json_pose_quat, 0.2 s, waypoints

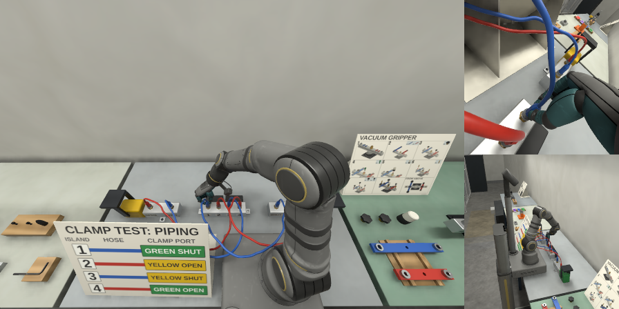R 290 260 98, -16 -10 -98, -13 99 -7, 2, tips 14 29 104, 14 49 105, 6 38 53. Base. Camera 16 158 700, 66 0 -75, -1 -100 0
{"arm": {"position": [0.290, 0.260, 0.098], "rotation": [0.084, 0.063, -0.994, 0.043], "gripper": 0.002, "thumb": [0.014, 0.029, 0.104], "index": [0.014, 0.049, 0.105], "middle": [0.006, 0.038, 0.053]}, "base": [0.000, 0.000, 0.000]}

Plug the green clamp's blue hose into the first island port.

{"arm": {"position": [0.292, 0.260, 0.088], "rotation": [0.083, 0.062, -0.994, 0.044], "gripper": 0.000, "thumb": [0.018, 0.060, 0.088], "index": [0.019, 0.019, 0.088], "middle": [0.006, 0.038, 0.052]}, "base": [0.001, 0.000, 0.000]}
